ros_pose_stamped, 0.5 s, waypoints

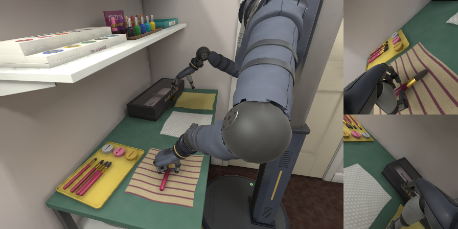R 384 -192 613, 0 0 -100, 99 16 0, 96, tips 15 -12 123, 21 106 124, 4 106 125, -13 107 122, -28 104 102. L 359 289 471, 3 0 -100, -100 3 -3, 11, tips 17 -29 107, 17 -66 108, 6 -43 70, -10 -42 60, -22 -41 54. Base. Camera 184 770 1021, 24 -83 -50, -97 -25 -6
right_pose: {position: {x: 0.3844, y: -0.1923, z: 0.6134}, orientation: {x: 0.646, y: 0.763, z: 0.001, w: 0.001}}
right_gripper: {position: 0.0960}
right_thumb: {thumb_x: 0.0149, thumb_y: -0.0121, thumb_z: 0.1231}
right_index: {index_x: 0.0211, index_y: 0.1057, index_z: 0.1242}
right_middle: {middle_x: 0.0039, middle_y: 0.1064, middle_z: 0.1253}
right_ring: {ring_x: -0.0126, ring_y: 0.1067, ring_z: 0.1216}
right_little: {little_x: -0.0282, little_y: 0.1044, little_z: 0.1022}
left_pose: {position: {x: 0.3592, y: 0.2895, z: 0.4710}, orientation: {x: -0.695, y: 0.718, z: -0.011, w: 0.014}}
left_gripper: {position: 0.0109}
left_thumb: {thumb_x: 0.0174, thumb_y: -0.0286, thumb_z: 0.1066}
left_index: {index_x: 0.0173, index_y: -0.0656, index_z: 0.1084}
left_middle: {middle_x: 0.0064, middle_y: -0.0433, middle_z: 0.0699}
left_ring: {ring_x: -0.0103, ring_y: -0.0421, ring_z: 0.0605}
left_little: {little_x: -0.0219, little_y: -0.0405, little_z: 0.0541}
base: {forward: 0.0000, left: 0.0000, turn_left: 0.000}

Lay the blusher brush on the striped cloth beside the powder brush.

right_pose: {position: {x: 0.3843, y: -0.1923, z: 0.6135}, orientation: {x: 0.646, y: 0.763, z: 0.001, w: 0.001}}
right_thumb: {thumb_x: 0.0149, thumb_y: -0.0120, thumb_z: 0.1231}
right_index: {index_x: 0.0211, index_y: 0.1056, index_z: 0.1243}
left_pose: {position: {x: 0.4123, y: 0.3117, z: 0.5014}, orientation: {x: -0.682, y: 0.730, z: -0.018, w: 0.018}}
left_thumb: {thumb_x: 0.0173, thumb_y: -0.0284, thumb_z: 0.1071}
left_index: {index_x: 0.0173, index_y: -0.0649, index_z: 0.1082}
left_middle: {middle_x: 0.0064, middle_y: -0.0432, middle_z: 0.0742}
left_ring: {ring_x: -0.0102, ring_y: -0.0421, ring_z: 0.0635}
left_little: {little_x: -0.0214, little_y: -0.0392, little_z: 0.0584}
